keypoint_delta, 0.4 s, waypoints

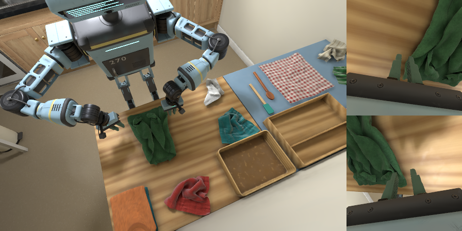R -338 812 368, 28 95 11, -89 30 -35, 28. L -49 831 463, -7 100 -2, -93 -7 -37, 14. Base. Camera 1704, -4 88 47, 100 5 0

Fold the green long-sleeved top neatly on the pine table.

R473530542540471517547490520 L525488519489498494489501494 B500500500
